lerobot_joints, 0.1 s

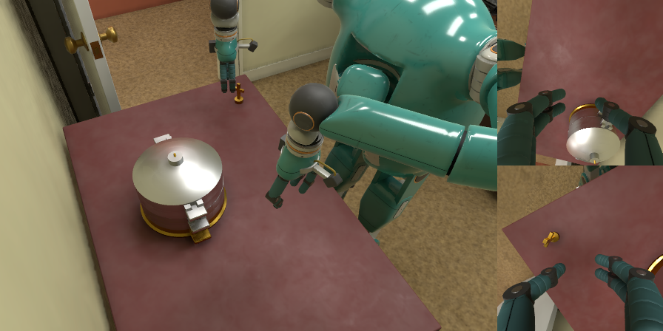R joints 88 100 -94 136 91 -68 -8, 294 -337 935, 0 1 -100, 49 87 1, 43, tips 0 -30 145, 12 30 147, -12 29 146. L joints 100 63 -79 105 -74 81 75, 441 141 1040, 2 -11 -99, 98 21 0, 43, tips 0 31 146, 12 -29 147, -12 -29 147. Torso joints 487. Base. Camera 772 508 1680, -36 -55 -75, -84 55 0
{"right_j1.pos": 88.0, "right_j2.pos": 100.5, "right_j3.pos": -93.6, "right_j4.pos": 135.8, "right_j5.pos": 91.0, "right_j6.pos": -68.0, "right_j7.pos": -7.9, "right_grip.pos": 34, "right_thumb_x.pos": 0.0, "right_thumb_y.pos": -30.1, "right_thumb_z.pos": 145.0, "right_index_x.pos": 11.5, "right_index_y.pos": 29.7, "right_index_z.pos": 146.7, "right_middle_x.pos": -11.5, "right_middle_y.pos": 29.5, "right_middle_z.pos": 146.5, "left_j1.pos": 100.3, "left_j2.pos": 62.6, "left_j3.pos": -79.2, "left_j4.pos": 105.2, "left_j5.pos": -74.2, "left_j6.pos": 80.7, "left_j7.pos": 75.1, "left_grip.pos": 34, "left_thumb_x.pos": 0.0, "left_thumb_y.pos": 30.8, "left_thumb_z.pos": 146.0, "left_index_x.pos": 11.5, "left_index_y.pos": -29.2, "left_index_z.pos": 147.1, "left_middle_x.pos": -11.5, "left_middle_y.pos": -29.4, "left_middle_z.pos": 146.9, "t1.pos": 486.6, "forward.pos": 0.0, "left.pos": 0.0, "turn_left.pos": 0.0}

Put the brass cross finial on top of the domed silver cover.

{"right_j1.pos": 83.4, "right_j2.pos": 109.6, "right_j3.pos": -95.7, "right_j4.pos": 140.0, "right_j5.pos": 87.7, "right_j6.pos": -64.4, "right_j7.pos": -13.3, "right_grip.pos": 34, "right_thumb_x.pos": 0.0, "right_thumb_y.pos": -30.2, "right_thumb_z.pos": 145.0, "right_index_x.pos": 11.5, "right_index_y.pos": 30.3, "right_index_z.pos": 146.7, "right_middle_x.pos": -11.5, "right_middle_y.pos": 29.0, "right_middle_z.pos": 146.4, "left_j1.pos": 100.3, "left_j2.pos": 62.5, "left_j3.pos": -79.2, "left_j4.pos": 105.2, "left_j5.pos": -74.2, "left_j6.pos": 80.8, "left_j7.pos": 75.2, "left_grip.pos": 34, "left_thumb_x.pos": 0.0, "left_thumb_y.pos": 30.9, "left_thumb_z.pos": 145.9, "left_index_x.pos": 11.5, "left_index_y.pos": -29.3, "left_index_z.pos": 147.0, "left_middle_x.pos": -11.5, "left_middle_y.pos": -29.0, "left_middle_z.pos": 146.8, "t1.pos": 486.6, "forward.pos": 0.2, "left.pos": 0.0, "turn_left.pos": 0.0}
